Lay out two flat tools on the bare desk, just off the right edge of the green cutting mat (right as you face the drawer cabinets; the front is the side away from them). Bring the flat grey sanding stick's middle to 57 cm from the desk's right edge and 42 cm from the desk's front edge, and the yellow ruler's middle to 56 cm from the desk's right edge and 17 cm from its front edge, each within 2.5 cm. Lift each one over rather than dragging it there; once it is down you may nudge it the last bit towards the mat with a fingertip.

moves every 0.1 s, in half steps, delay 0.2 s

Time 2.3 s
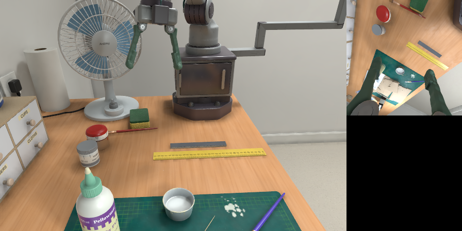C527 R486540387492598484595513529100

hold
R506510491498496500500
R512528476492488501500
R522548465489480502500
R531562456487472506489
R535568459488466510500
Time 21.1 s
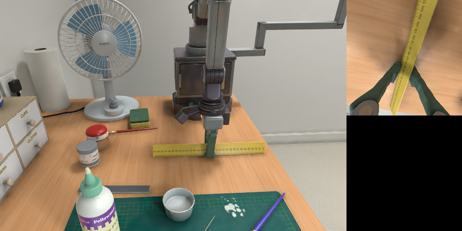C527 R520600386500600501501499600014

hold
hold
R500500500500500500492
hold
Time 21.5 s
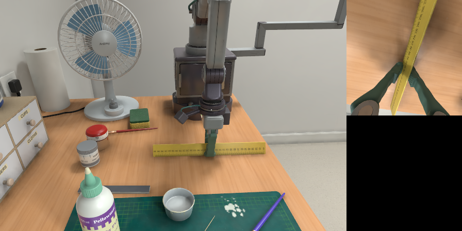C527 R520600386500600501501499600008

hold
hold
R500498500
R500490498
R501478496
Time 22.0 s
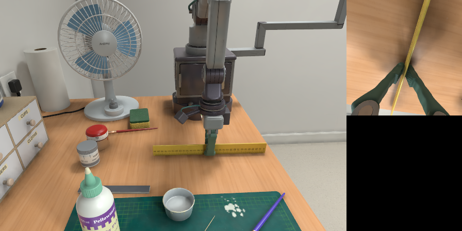C527 R520600386500600501501499600001

R499468492
R500464490
R499476492
hold
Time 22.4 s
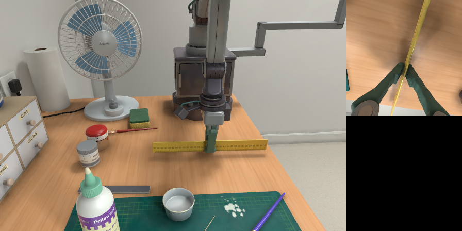C527 R520596385500600500501500600001

hold
hold
R502496486494500501500
R505492468486498502500
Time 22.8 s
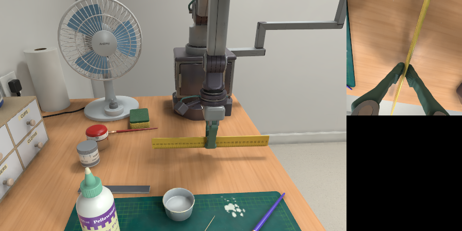C527 R520593384500600501501499600001

R508490449478498500500
R508492437472498499500
R510500429470496499500
R512508429472496499500
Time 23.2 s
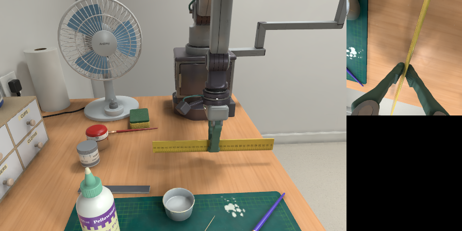C527 R521591376499599488500512599001

R511516435478498498500
R507520442482498497500
R505526458486498498500
R505528472
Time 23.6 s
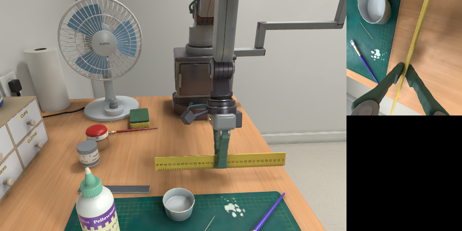C527 R523594361500595470498530595001

R503526484
R501520494
hold
R500502500
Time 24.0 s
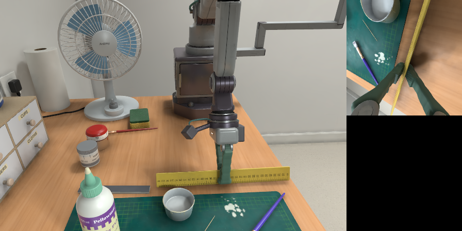C527 R524599356501594466497534594001

hold
hold
R500496498500500500510
R500492498500500500513
R500492502
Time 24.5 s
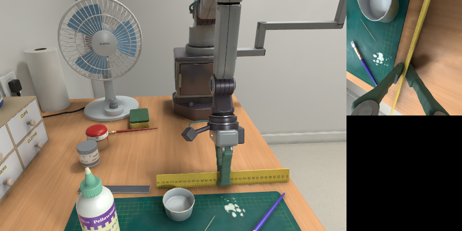C527 R524600356501594466497534594002

R499496508500500500506
R498496510
R500498514500500500506
R499498516
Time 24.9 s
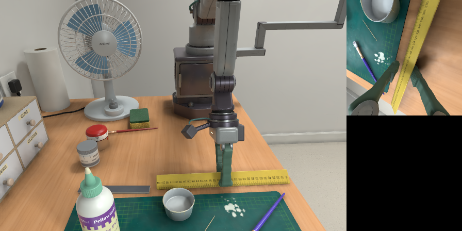C527 R524599356501594466497534594025

R499498518
R499488516
R500476514500502500514
R501456508
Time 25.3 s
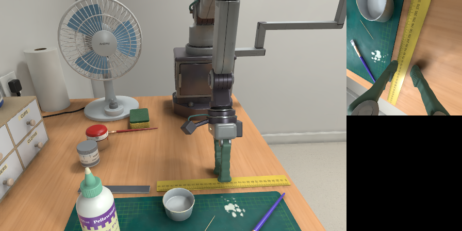C527 R524597360501594466497534594031

R501438506500500500519
R499426504
R500424502
R500436502
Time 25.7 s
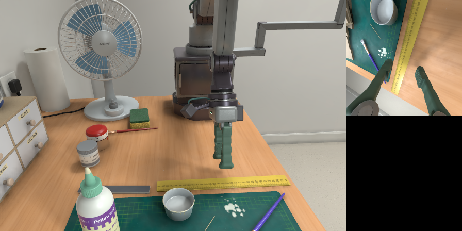C527 R524587362501594466498534594060

R500454502
R500476500
hold
R500500500
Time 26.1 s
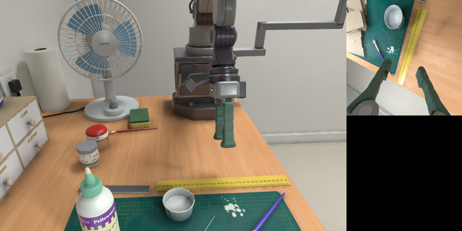C527 R524574362501594466498534594060

hold
hold
hold
hold
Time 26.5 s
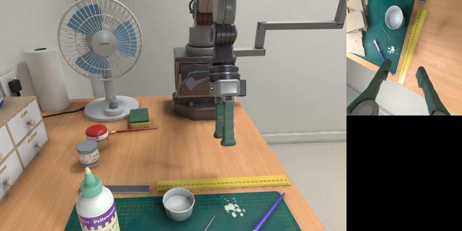C527 R524574362501594466498534594060

hold
hold
hold
hold
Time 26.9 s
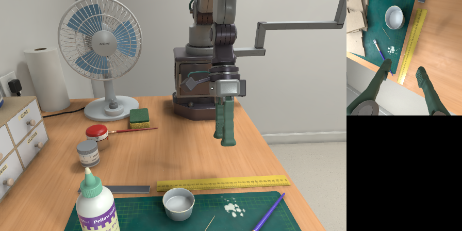C527 R524574362501594466498534594060

done
